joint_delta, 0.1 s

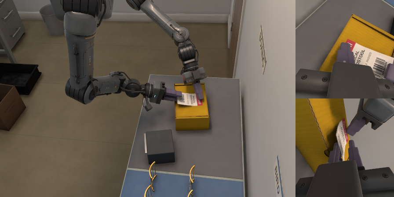R joints -16 6 -61 70 64 7 -65, 309 -65 113, 95 -4 -31, 31 -1 95, 19. L joints 17 16 -55 72 -29 -12 13, 408 -69 104, 23 -71 -66, -95 -30 0, 0. Torso joints 658. Base. Camera 251 -1068 1142, -6 70 -72, 100 -1 -9

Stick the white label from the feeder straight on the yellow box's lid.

R464514487528523517494502 L491503498508505495499501 B500500500
